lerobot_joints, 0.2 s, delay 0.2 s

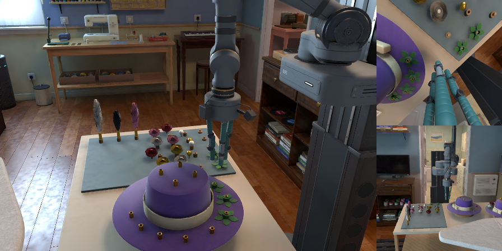R joints -67 89 52 130 -5 -2 -9, 379 44 862, 0 0 -100, -12 -99 0, 29. Torso joints 864. Camera 652 831 1336, -20 -89 -41, -98 22 0
{"j1.pos": -67.2, "j2.pos": 88.7, "j3.pos": 51.8, "j4.pos": 129.5, "j5.pos": -4.8, "j6.pos": -1.7, "j7.pos": -8.8, "grip.pos": 23, "t1.pos": 863.7}

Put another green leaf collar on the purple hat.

{"j1.pos": -61.5, "j2.pos": 103.2, "j3.pos": 53.6, "j4.pos": 123.6, "j5.pos": -3.2, "j6.pos": 3.3, "j7.pos": -39.7, "grip.pos": 23, "t1.pos": 864.7}
